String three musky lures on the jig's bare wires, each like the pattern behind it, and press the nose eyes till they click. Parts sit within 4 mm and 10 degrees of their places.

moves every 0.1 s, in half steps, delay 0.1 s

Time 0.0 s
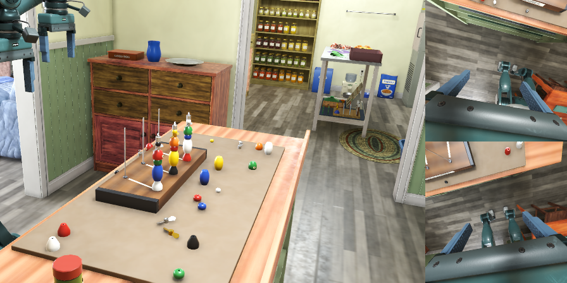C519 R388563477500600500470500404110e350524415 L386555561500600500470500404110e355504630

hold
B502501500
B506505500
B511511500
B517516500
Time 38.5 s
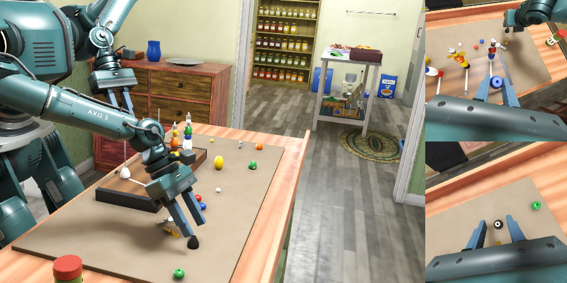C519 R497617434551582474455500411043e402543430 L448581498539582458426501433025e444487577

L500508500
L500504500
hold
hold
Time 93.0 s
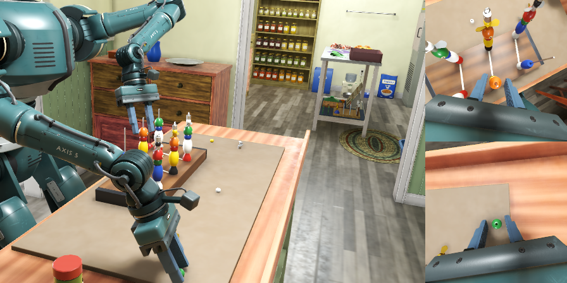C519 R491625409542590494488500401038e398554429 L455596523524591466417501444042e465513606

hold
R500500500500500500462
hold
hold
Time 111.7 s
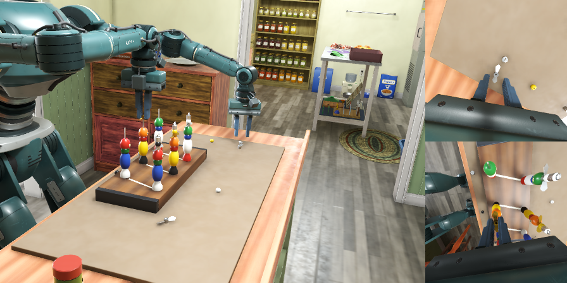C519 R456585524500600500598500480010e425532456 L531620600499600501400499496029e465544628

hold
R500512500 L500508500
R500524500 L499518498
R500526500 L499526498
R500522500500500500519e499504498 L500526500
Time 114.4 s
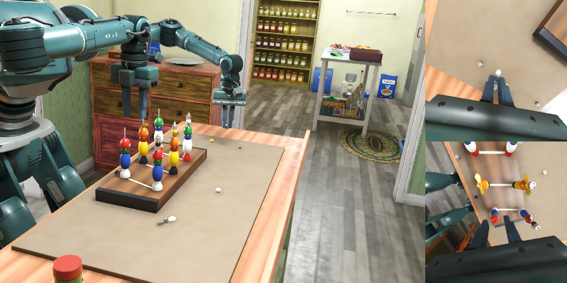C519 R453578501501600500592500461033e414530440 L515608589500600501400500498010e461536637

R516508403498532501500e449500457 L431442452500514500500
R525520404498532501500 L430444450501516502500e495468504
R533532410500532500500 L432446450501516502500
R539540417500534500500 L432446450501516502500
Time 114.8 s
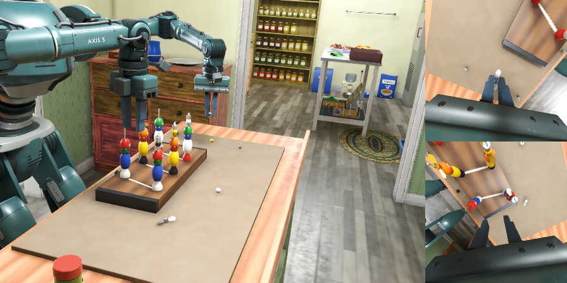C519 R457580480500600500580500440033e402530430 L499595579500600501400500509010e458530641

R545548423500534500500 L432446450501518502500
R548552431500532500500 L431448446498518501500
R548562439498530501500 L430454442498516501500
R550570451498526499500 L431460440501514502500e510470465
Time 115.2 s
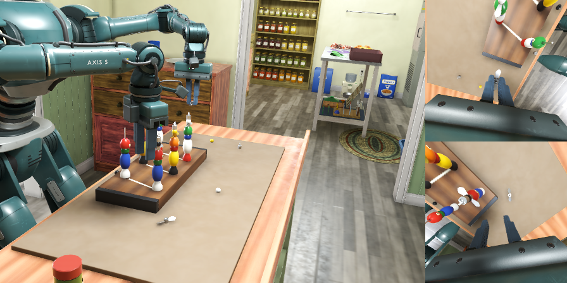C519 R467591463500600500563501422033e400536428 L484584568501600501402501521010e459524639

R550578472499524498500 L429468440501512502500e512470459
R546584488499522498500 L427476439500510500500e513476454
R535580500499516498500 L434494447498508501500e512486459
R522570504500510500500 L446512460
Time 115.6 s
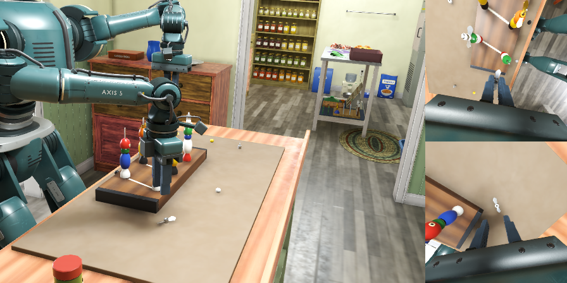C519 R477609457500600500548500412033e406543433 L469577555501600501405500530010e461518630

R512552505 L468520476
R505534503 L484522490
R502516501 L495516497
hold
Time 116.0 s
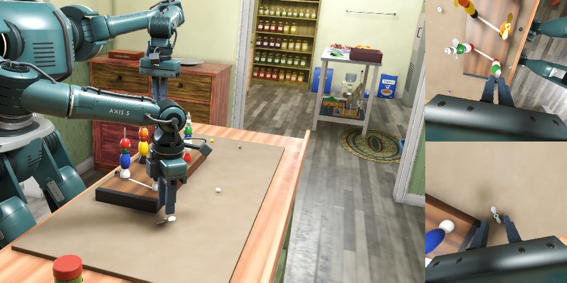C519 R479619458499600500545500411033e409549436 L462582550500600500405500531010e463519625

hold
hold
L500502500
L500506500
L500508500
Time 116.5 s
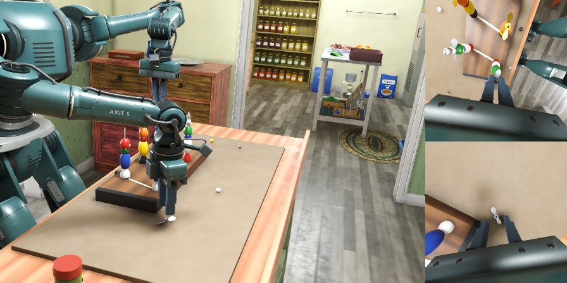C519 R479619458500600500545500411033e409549436 L462582550500600500405500531010e463519625

L502508499
L502508499
L500510500
L500510500
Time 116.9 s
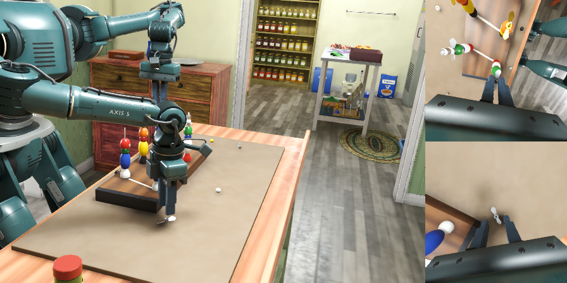C519 R479619458500600500545500411033e409549436 L463584550500600500405500531010e464520625

L500508500
L500506500
hold
hold
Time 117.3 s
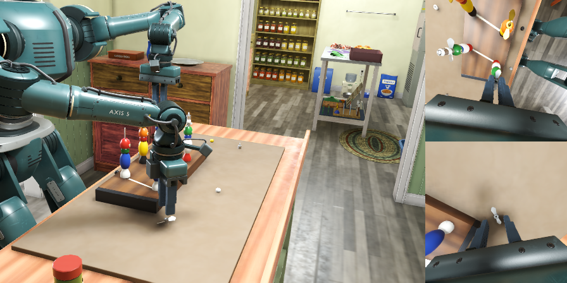C519 R479619458500600500545500411033e409549436 L463586550500600500405500531010e464521625

hold
R500508500 L500512500
R500518500 L500524500
R500524500 L500526500
R500526500 L500522500500500500519
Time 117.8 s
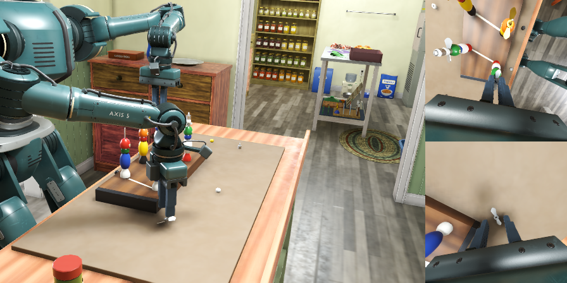C519 R479621458500600500545500411033e409550437 L463588550500600500405500531010e464522625

R498524501 L500512500
R500518500
R500512500e505498503
R500508500
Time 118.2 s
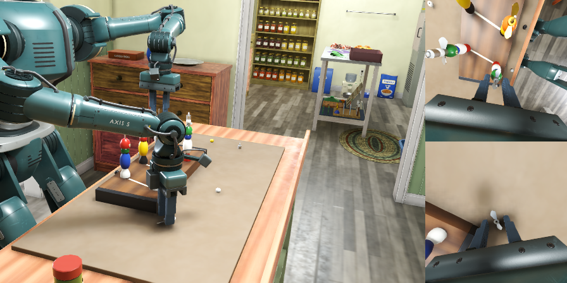C519 R479625458500600500545500411033e409552438 L463591550500600500405500531029e465524625

L500500500
hold
R500500500499500498467
hold
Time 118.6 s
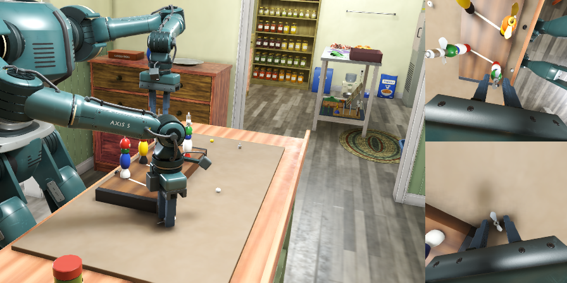C519 R479626458500600500545500411033e410552438 L462591550500600500405500531029e465524625

hold
hold
hold
hold
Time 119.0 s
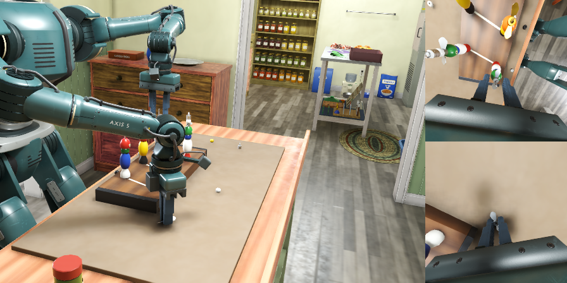C519 R479626458501600500545499411011e410552437 L462591550500600500405500531029e465524625

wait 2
R499480498 L504482505500496500500
R499458496 L509464516500490500503e490478516
R498432492501498502500 L526462542500480500500
R494414487501494502500 L541474567500470500500
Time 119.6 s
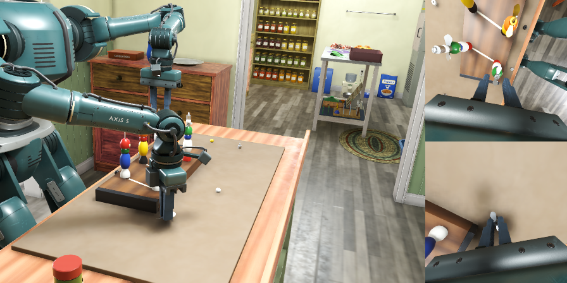C519 R479620457500600500545499411010e409548436 L464586553500600500403500526032e462521629

R490404488500486500500 L548494573500464500500
R485404492500480500500 L546510568500464500500
R473410508500476500500e480456481 L543518560500464500500
R462418526501474502500 L542522556502462499500
